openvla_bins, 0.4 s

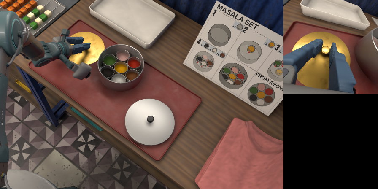R -242 -214 1238, 54 -27 80, 72 64 -27, 24. Base. Camera 1050, 7 -45 -89

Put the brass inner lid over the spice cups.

131 116 101 128 128 128 56 128 128 128
